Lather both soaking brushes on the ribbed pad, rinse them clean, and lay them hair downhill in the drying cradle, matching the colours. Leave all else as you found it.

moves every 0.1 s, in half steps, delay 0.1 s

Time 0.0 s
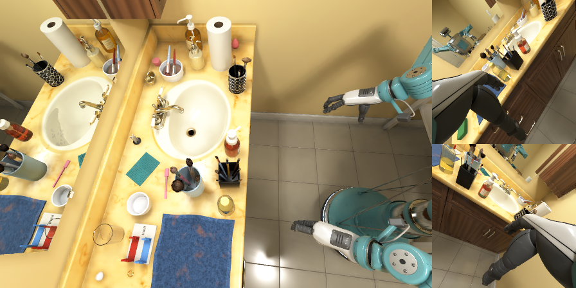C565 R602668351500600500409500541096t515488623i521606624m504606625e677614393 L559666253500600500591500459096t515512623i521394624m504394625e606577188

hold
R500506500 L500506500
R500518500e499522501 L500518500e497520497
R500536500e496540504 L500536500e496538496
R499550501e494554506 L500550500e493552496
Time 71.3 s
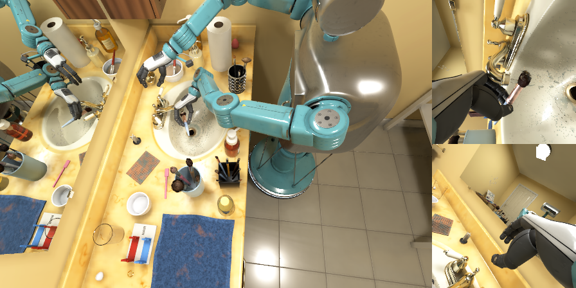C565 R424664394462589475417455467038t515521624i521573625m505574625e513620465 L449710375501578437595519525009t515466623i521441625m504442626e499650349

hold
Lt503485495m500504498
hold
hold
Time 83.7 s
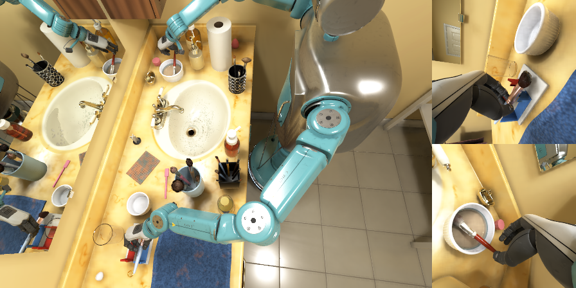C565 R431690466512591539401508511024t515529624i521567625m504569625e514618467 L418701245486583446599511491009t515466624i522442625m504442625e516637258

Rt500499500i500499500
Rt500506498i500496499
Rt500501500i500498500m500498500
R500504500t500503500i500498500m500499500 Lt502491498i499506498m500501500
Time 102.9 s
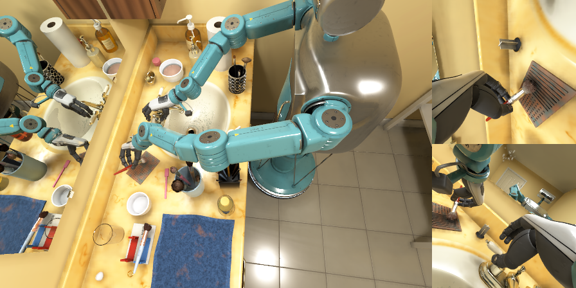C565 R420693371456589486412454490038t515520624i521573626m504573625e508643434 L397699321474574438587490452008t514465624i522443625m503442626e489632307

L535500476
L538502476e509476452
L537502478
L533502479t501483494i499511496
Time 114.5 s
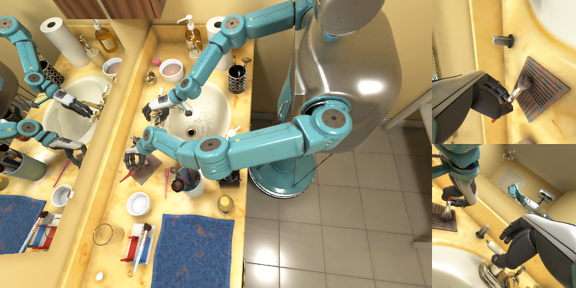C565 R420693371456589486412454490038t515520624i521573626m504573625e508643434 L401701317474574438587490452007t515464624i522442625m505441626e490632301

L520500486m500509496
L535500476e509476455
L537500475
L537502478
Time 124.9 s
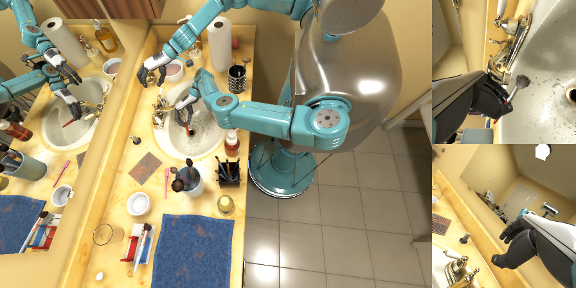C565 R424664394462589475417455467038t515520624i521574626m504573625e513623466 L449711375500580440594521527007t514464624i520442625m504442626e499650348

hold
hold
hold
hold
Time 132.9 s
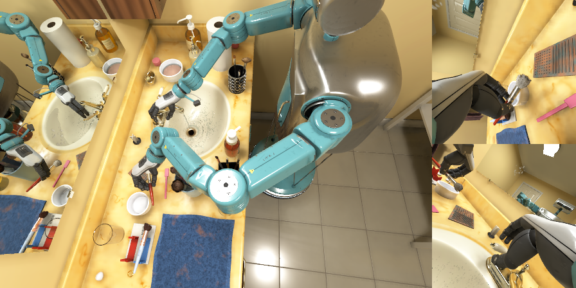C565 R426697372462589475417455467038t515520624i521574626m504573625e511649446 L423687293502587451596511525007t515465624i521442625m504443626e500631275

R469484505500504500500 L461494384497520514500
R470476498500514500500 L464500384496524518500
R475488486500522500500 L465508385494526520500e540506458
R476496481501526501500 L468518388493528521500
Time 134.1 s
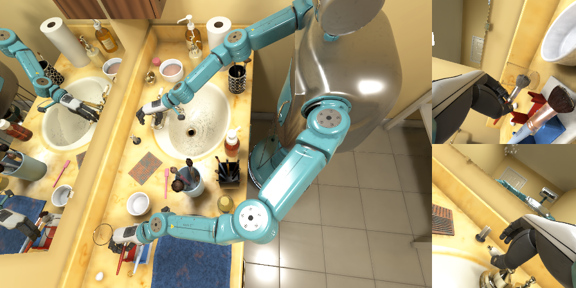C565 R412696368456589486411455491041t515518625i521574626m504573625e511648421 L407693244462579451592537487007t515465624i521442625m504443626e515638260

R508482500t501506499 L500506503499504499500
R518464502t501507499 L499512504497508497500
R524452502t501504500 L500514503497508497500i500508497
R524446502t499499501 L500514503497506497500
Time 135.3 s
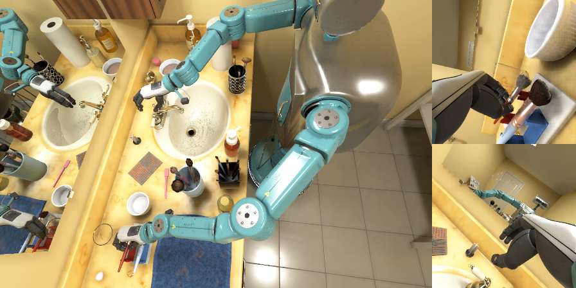C565 R422667368456589486411454490038t515521624i521574626m504573625e507635437 L406701245460578452592534480008t515465625i521443625m505443626e514641261

hold
hold
R500500500 Lt501489497i499505498m500504498
Lt500496499i500502499m500501499
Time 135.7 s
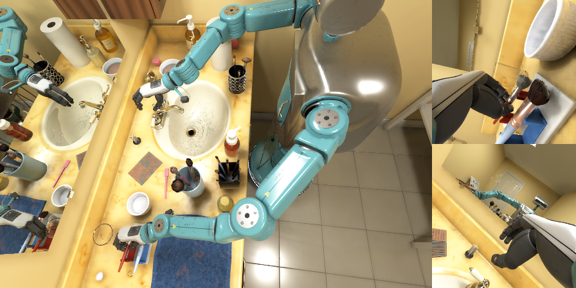C565 R422666368456589486411455490038t515521624i521574626m504573625e507635437 L406701245460578452592534480008t515465625i521443625m505443626e514642261

Lt500501500i500499500m500499500
Lt500501500i500499500m500499500
Lt500502500i500498500m500498500
Lt500502500i500498500m500497500
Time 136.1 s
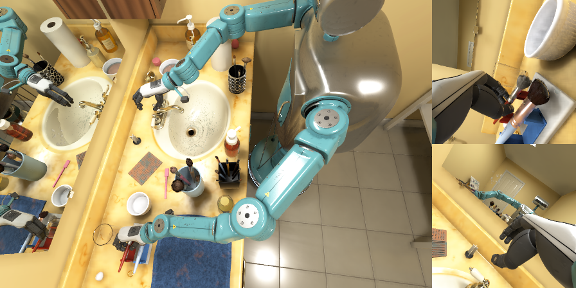C565 R422666368456589486411455490038t515521624i521574626m504573625e507635437 L406701245460578452592534480011t515467625i521441625m505442626e514642261

Lt500505500i500495500m500493500
Lt500503500i500496500m500495500
hold
hold
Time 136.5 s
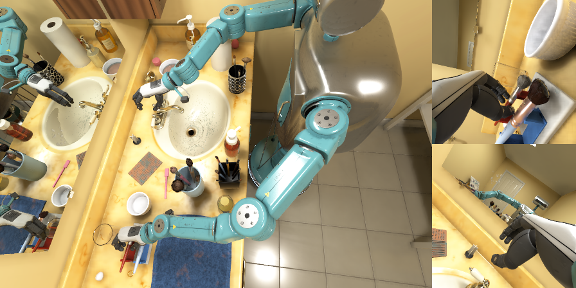C565 R422666368456589486411455490038t515521624i521574626m504573625e507635437 L406701245460578452592534480019t515471625i521437625m505436626e514642261

hold
hold
hold
hold
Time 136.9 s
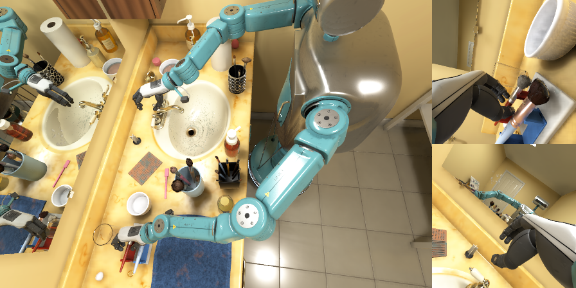C565 R422666368456589486411455490038t515521624i521574626m504573625e507635437 L406701245460578452592534480020t515471625i521436625m505435626e514642261

L501496501
L510478513
L521456521
L545438523501502501500
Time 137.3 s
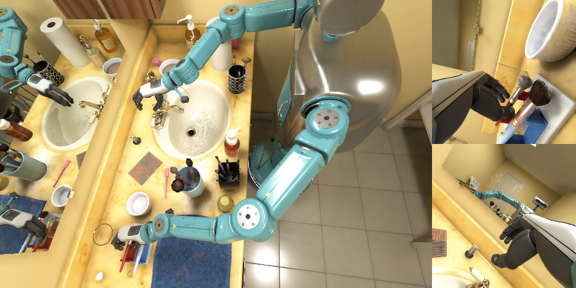C565 R422666368456589486411455490038t515521624i521574626m504573625e507635437 L407699246460578452592534480020t515471625i521436625m505435626e515640260

L569432519503502503500
L588426517506504503500
L592426519506504500500
L576434523500500497500
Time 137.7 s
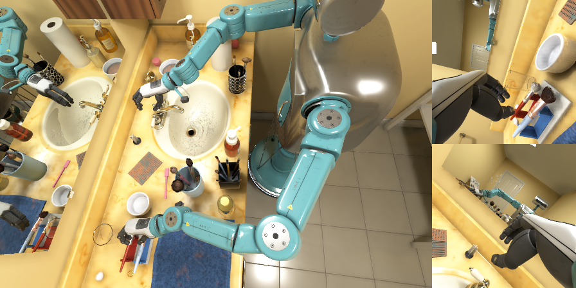C565 R422666367456589486411455490038t515521624i521574626m504573625e507635437 L420685250458578454591536479020t515471625i521436625m505435626e529633249

L555450524494496494500
L528474517
L508490506499498499500
hold
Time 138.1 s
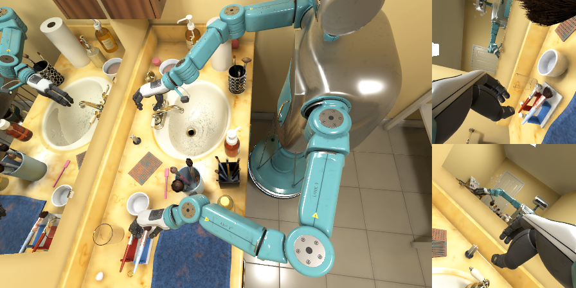C565 R422666368456589486411455490038t515521624i521574626m504573625e507635437 L433674255460578452592534479020t515471625i521436625m505435626e540629244

hold
hold
hold
hold
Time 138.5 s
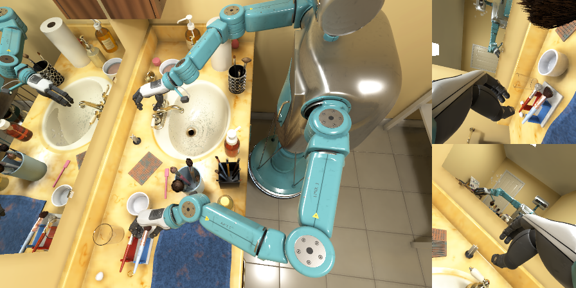C565 R422666368456589486411455490038t515521624i521574626m504573625e507635437 L433674255461578452592534480020t515471625i521436625m505435626e540629244

hold
hold
hold
hold
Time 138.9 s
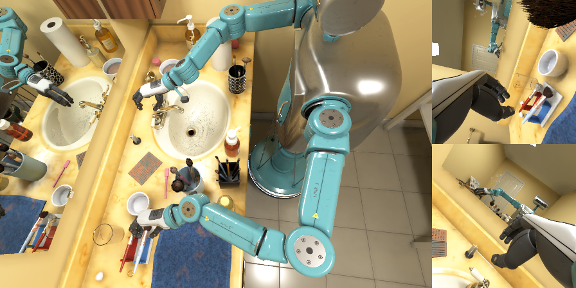C565 R422666368456589486411455490038t515521624i521574626m504573625e507635437 L433674255461578452592534480020t515471625i521436625m505435626e540629244

hold
hold
hold
hold
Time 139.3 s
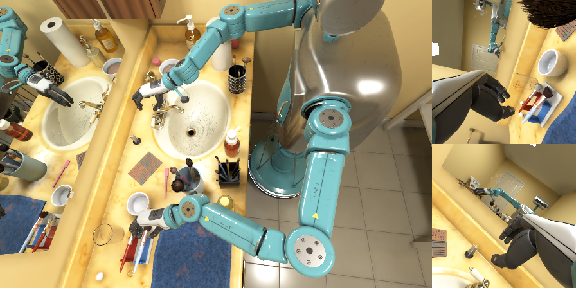C565 R422666368456589486411455490038t515521624i521574626m504573625e507635437 L433674255461578452592534480020t515471625i521436625m505435626e540629244

hold
hold
hold
hold
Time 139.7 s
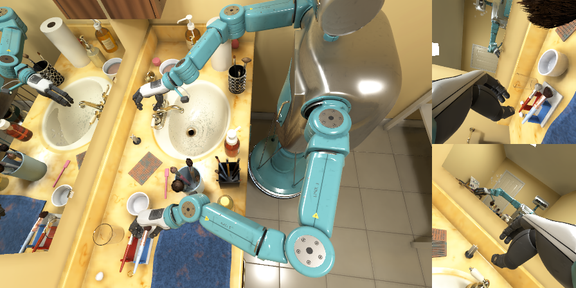C565 R422666368456589486411455490038t515521624i521574626m504573625e507635437 L433674255461578452592534480020t515471625i521436625m505435626e540629244

done
